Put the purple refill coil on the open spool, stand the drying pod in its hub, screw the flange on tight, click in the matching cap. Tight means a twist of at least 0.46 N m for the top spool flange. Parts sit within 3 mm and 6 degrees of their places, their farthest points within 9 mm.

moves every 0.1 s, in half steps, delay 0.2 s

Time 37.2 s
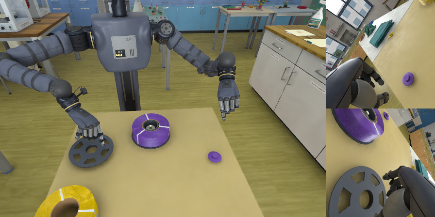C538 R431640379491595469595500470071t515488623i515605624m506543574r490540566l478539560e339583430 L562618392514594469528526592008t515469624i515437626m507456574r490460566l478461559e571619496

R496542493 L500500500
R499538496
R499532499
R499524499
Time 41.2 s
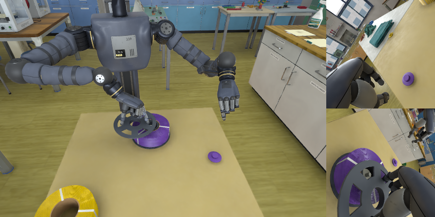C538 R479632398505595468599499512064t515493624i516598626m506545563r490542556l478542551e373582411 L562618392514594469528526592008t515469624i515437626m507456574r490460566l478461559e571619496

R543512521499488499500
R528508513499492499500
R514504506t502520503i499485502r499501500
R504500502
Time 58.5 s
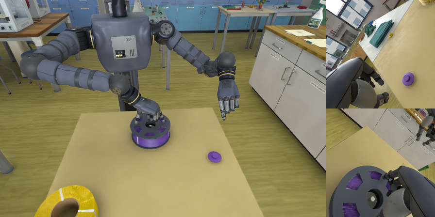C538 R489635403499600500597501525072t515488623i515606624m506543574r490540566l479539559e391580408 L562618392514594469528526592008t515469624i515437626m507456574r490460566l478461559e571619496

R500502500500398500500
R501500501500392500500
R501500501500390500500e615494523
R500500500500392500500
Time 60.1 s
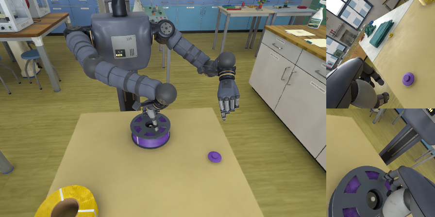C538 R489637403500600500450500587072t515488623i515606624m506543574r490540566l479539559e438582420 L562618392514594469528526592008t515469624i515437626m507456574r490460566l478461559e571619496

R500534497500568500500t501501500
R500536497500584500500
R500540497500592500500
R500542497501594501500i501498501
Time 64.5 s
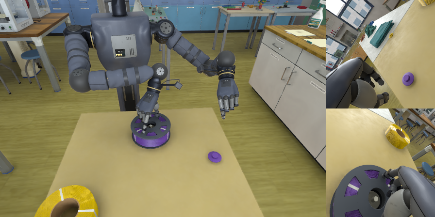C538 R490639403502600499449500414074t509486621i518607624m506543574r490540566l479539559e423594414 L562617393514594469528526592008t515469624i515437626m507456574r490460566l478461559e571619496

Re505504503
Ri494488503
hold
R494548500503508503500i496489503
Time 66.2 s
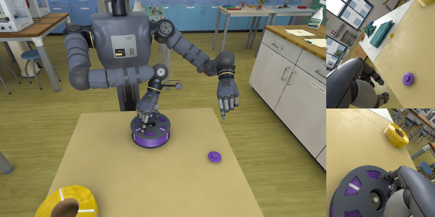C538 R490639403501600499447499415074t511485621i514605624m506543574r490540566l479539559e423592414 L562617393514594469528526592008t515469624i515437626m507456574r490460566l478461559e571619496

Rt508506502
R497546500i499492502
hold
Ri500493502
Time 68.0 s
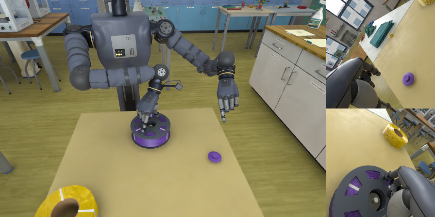C538 R489639402500600498446498416074t510485620i515604624m506543574r490540566l479539559e424592414 L562617393514594469528526592064t515507624i514402626m507456574r490460566l478461559e571619496

Ri499497500
hold
Ri499498500
Ri499499500
hold
Ri499500499 Lt500495501i500502500
R499542499504492502500e490508498 L502508490501502499500t500485501i500510501
R499538499504476502500i499501499e481488490 L499510487503504497500t500484500i500512501
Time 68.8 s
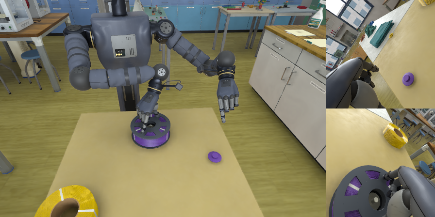C538 R489639402501600498446498416074t510485621i515605624m506543574r490540566l479539559e424592414 L562617393514594469528526592071t515512623i515396624m507456574r490460566l478461559e571619496

R497522500504478502500e482472489 L497512481506508497500t500487496i500509500
R497502500t502507502i503502499e493462493 L496514477507512496500t500490490i500509492
R499474496t500506502i504502499e497446494 L494518476507514493500t501489484i500510486
R495444494i504503499e493424493 L490518477508516491500t501490486i501511483
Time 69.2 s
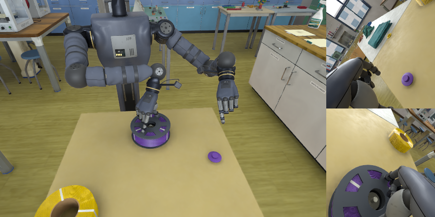C538 R489638403500600499458499409073t519486621i512605623m506543574r490540566l479539559e421585412 L561619390515594471533523591047t515494622i515409626m507456574r490460566l478461559e571618493

R473434484495496497500t499499501i502503499e471404491 L487516477508518491500t501489491i501509488
R444444470488494495500t497497500i500503499e442408490 L486520475509518489500t500496497i502508495
R420460456482492495500t499496500i500502499e414434488 L485526471508518488500t500496499i500503499
R409474447481490493500t501497500 L485532468508520488500t500500499i500501500
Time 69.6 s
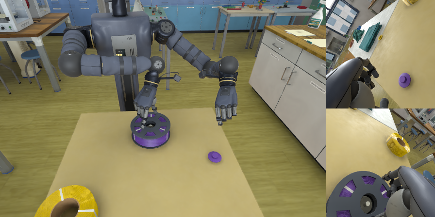C538 R485628400501600496459497409068t517491623i516603625m506543574r490540566l479539559e414566410 L560623385517595474546515588026t516481607i516424608m507456574r490460566l478461559e569616486

R407482444481488493500t499499500i500502499 L485536468506518489500t500493498i501507497m500500498r500500499l501500499
R405482445479488492500 L486538469505516490500t500498500i500502500m499500500r501500500l501500500
R409484450481490493500e386486511 L489540472503514492500t500495499i501507498m500500499r500500499l501500499
R418484453482492492500 L487540474503512492500t500504501i499498501l501500500
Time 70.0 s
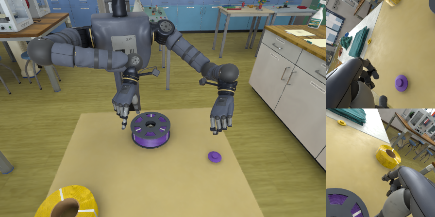C538 R466621388507598482466485407070t516487623i516602625m506543574r490540566l479539559e389561409 L557630378523595477559506581020t516477605i517430606m507456573r490460566l479461559e565616479

R436486461485492495500 L490538477502508493500t500502501m500500501r500500501l500500501
R453492472489494497500e435512515 L491536481r500500501
R475496484e464514508 L495530486501502499500
R492500497499500499500e489508502 L496522490
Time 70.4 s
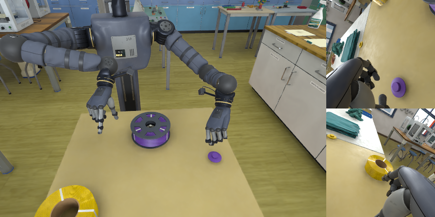C538 R449618378513595470471475407070t515488623i516602625m506543574r490540566l479539559e370561413 L554638373526594477565500576021t516478606i517429607m506456574r490460566l479461559e561617475

R500500500 L499512496499502499500
L500506500
hold
hold
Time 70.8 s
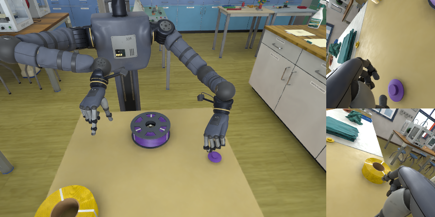C538 R447618377514594469472474408070t515488623i516602625m506543574r490540566l479539559e369562413 L554642371526594477566500575021t516478607i517429607m506456575r490460566l479461560e560617474

L503518495
L506536492
L507544493
L506538495
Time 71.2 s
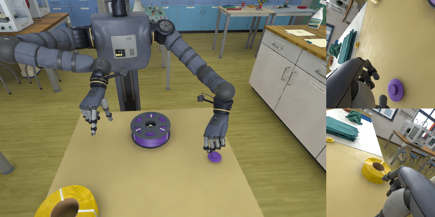C538 R447618377514594469472474408070t515488623i516602625m506543574r490540566l479539559e369562413 L554645370526594477566500575021t516478607i517429607m506456575r490460566l479461560e559618474

L501532499
L500524500
L500514500
L500504500
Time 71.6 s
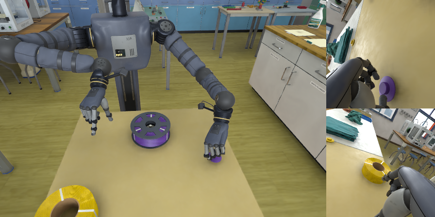C538 R447618377514594469472474408070t515488623i516602625m506543574r490540566l479539559e369562413 L555653369526594477566500575021t516478607i517429607m506456575r490460566l479461560e558620474

hold
Lt501496500i500504501
Lt501495500
Li501505500
Li501506500
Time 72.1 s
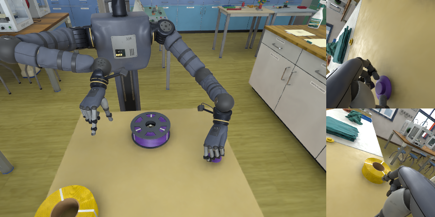C538 R447618377514594469472474408070t515488623i516602625m506543574r490540566l479539559e369562413 L555654369526594477566500575019t517477607i517430608m506456575r490460566l479461560e558620474

Lt500498500
Li500505500
Lt500500499i500501500
Lt500499498i500503498m500500499r500500499l500500499
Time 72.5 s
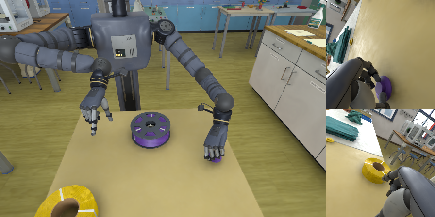C538 R447618377514594469472474408070t515488623i516602625m506543574r490540566l479539559e369562413 L555654369526594477566500575012t517473607i518436608m506456575r490460566l479461560e558620474

Lt500496498i501505497m500500497r500500497l500500497
Lt500494498i501507497l501500497
Lt500496499i501505498m500500497r500500497
Lt500499499i500503499m500500497r500500497l501499498
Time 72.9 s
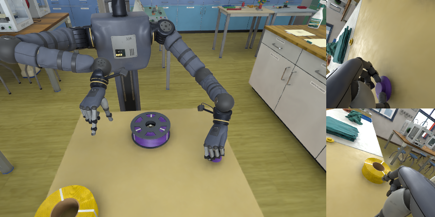C538 R447618377514594469472474408070t515488623i516602625m506543574r490540566l479539559e369562413 L555654369526594477566500575012t517473606i518436608m506456573r490460564l479461558e558620474

L500498500i501504498m500500497l500500498
L500486500m500500497r500500497l500500498
L500470500m500500497r500500497l500500498
L500458500
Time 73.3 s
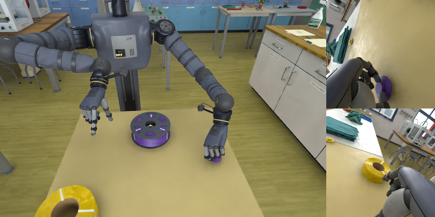C538 R447618377514594469472474408070t515488623i516602625m506543574r490540566l479539559e369562413 L555653369526594477566500575012t517473607i518436608m506456569r490460561l479460555e558620474

L500454500m500499498r500499498l500499499
L500458500
L500468500
L501484501
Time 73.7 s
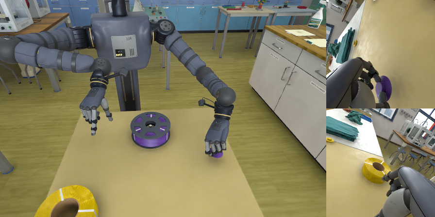C538 R447618377514594469472474408070t515488623i516602625m506543574r490540566l479539559e369562413 L555644369526594477566500575012t517473607i518436608m506456566r490459559l479460553e559617473

hold
hold
hold
L487488506501502501500
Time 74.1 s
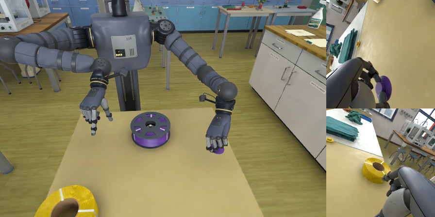C538 R447618377514594469472474408070t515488623i516602625m506543574r490540566l479539559e369562413 L555641369526594477566500575012t517473607i518436608m506455566r490459558l479459553e560616472

L472476514501504501500
L456466523500506500500
L442464531500510500500
L429472537500512500500
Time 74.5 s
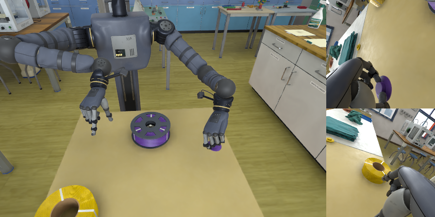C538 R447618377514594469472474408070t515488623i516602625m506543574r490540566l479539559e369562413 L550637372525594477568500573012t517473607i518436608m506455566r490459558l479459553e560616473

L420482542500512500500t500498499r499499500l500499499
L414492545500514500500m500500499r499499499
L414496545501514501500t500497498i500505497m500500498l500499498
L412500546501514501500t500496498i501506497r500499498
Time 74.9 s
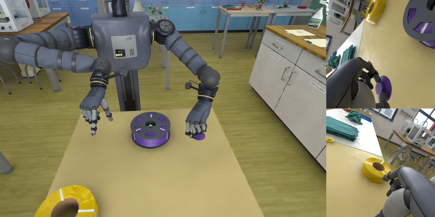C538 R447618377514594469472474408070t515488623i516602625m506543574r490540566l479539559e369562413 L532632381523594474575500566012t517473607i518436608m506455566r490458558l478459553e561619476

L412500546500514500500t500495498i501507497m500500498
L411500545500514500500t500498498i501505498
L413500543501514501500t500499498i501504498
L418502541501514501500m500500501r500500501l501500501
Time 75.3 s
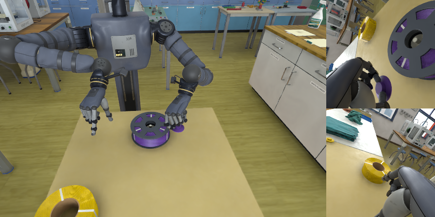C538 R447618377514594469472474408070t515488623i516602625m506543574r490540566l479539559e369562413 L513632391521594471581500558012t517472607i518436608m506455563r490457556l478458551e558623478

L426506540500514500500
L434508535500512500500m500500502
L443512529501508501500
L458512522501506501500
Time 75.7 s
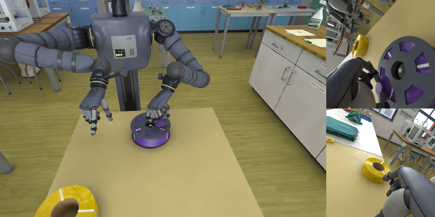C538 R447618377514594469472474408070t515488623i516602625m506543574r490540566l479539559e369562413 L496633400518594469587500550012t518473606i518436608m506455564r490458557l479458552e554626476

L471510515500506500500
L485506508
hold
hold
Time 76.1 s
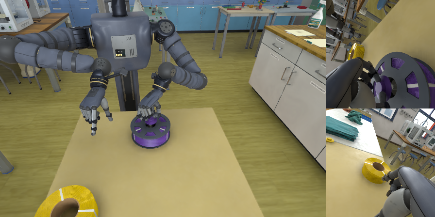C538 R447618377514594469472474408070t515488623i516602625m506543574r490540566l479539559e369562413 L489635403516594469588500547012t518473606i518436608m506455565r490458557l479458552e552628476

hold
L501508499
L502516496
L500520497
L501518499
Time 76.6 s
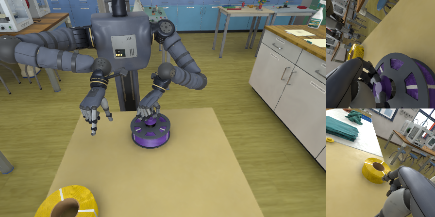C538 R447618377514594469472474408070t515488623i516602625m506543574r490540566l479539559e369562413 L490637403516594469589500547012t518473606i518436608m506455565r490458557l479458552e552629477

L501518501
L500518500
L500522500l500501501
L501530501i501505499m500500499l500501500
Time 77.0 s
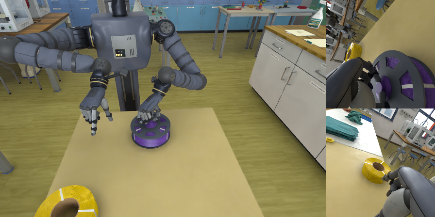C538 R447618377514594469472474408070t515488623i516602625m506543574r490540566l479539559e369562413 L490640403516594469588501547012t517473606i518436607m506455565r490458557l479458552e552630479

L501534501t500497499r500500499l500500499
L501540501t501496499i501507499m500500498
L501544501t501495499i501508499r500499499
L500548500
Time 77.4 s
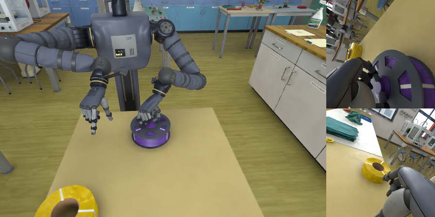C538 R447617377514594469472474408070t515488623i516602625m506543574r490540566l479539559e369562413 L490641403516593467588502547012t517472605i518435606m506455564r490458557l478459552e552631480

Li501509499r500499499
hold
hold
L500534500t502489497i502514496m500500501r500501501
L500522500
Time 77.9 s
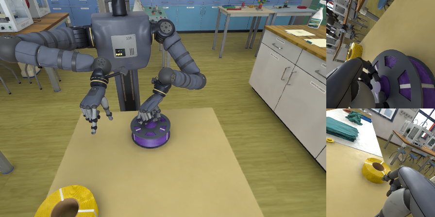C538 R447617378514594469472474408070t515488623i516602625m506543574r490540566l479539559e369562413 L490641403515593467588502547012t516472605i518435606m506455563r490457556l478458551e552631480

L500508500t501496499i501505499r499500500
L500498500t500501500i500499500m500500499r500499499
L500496500t500503500i500497499m500500499
L500494500t499504499i499496499
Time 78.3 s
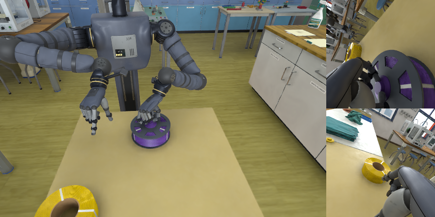C538 R447618377514594469472474408070t515488623i516602625m506543574r490540566l479539559e369562413 L490641403516594469589500547012t517472606i518435607m506455564r490457557l478458551e552630478

Lt499505499i499495500
L500494500t499507501i499492501m500501505r500501502l500501501
L500480500t500506501i499493501m500502507r500502506l500502505
L501462501t500505501i499495501m500502508r500502504l500501504
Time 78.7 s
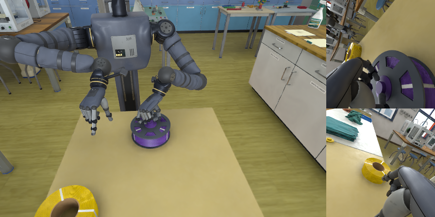C538 R447617377514594469472474408070t515488623i516602625m506543574r490540566l479539559e369562413 L490640403516594469589500546019t516477605i517430606m506455563r490457556l478458551e552630478

L505446506m500500506r500503504l500501503
L511438515i500499501m500499504r500502504l500500502
L520436528m500499503
L529438538
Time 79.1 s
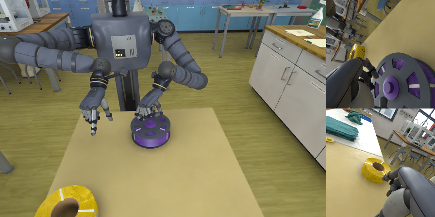C538 R447618377514594469472474408070t515488623i516602625m506543574r490540566l479539559e369562413 L490630404516594469589500547026t516482606i516424607m506457572r490460561l478460555e553625474

L534444544r500499502l501501503
L534450544e525482510
L526460535l500500502
L517472525l500500501
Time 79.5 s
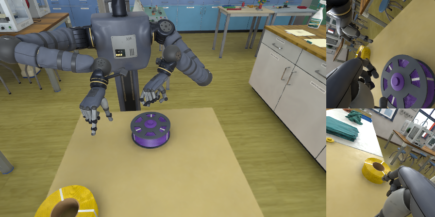C538 R447618377514594469472474408070t515488623i516602625m506543574r490540566l479539559e369562413 L497617412516594469589500547027t516482606i516424608m506456574r490460565l478461558e559620476

L508486512
L503496503
hold
hold
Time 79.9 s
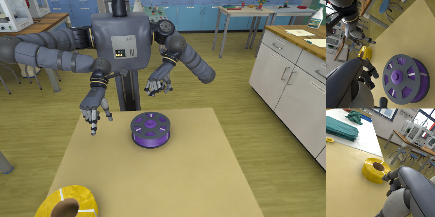C538 R447618377514594469472474408070t515488623i516602625m506543574r490540566l479539559e369562413 L500612417516594469589500546027t516482606i516424608m506456574r490460566l479461560e561618476

hold
hold
hold
hold
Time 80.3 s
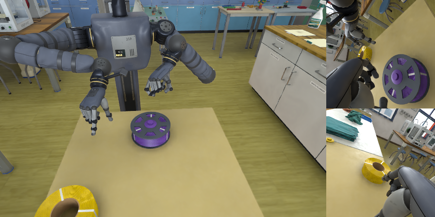C538 R447618377514594469472474408070t515488623i516602625m506543574r490540566l479539559e369562413 L500612417516594469589500547027t516482606i516424608m506456574r490460566l479461560e561618476

hold
hold
hold
hold
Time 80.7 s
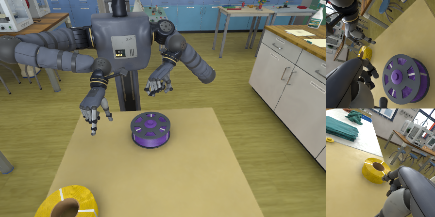C538 R447618377514594469472474408070t515488623i516602625m506543574r490540566l479539559e369562413 L500612417516594469589500547027t516482606i516424608m506456574r490460566l479461560e561618476

done
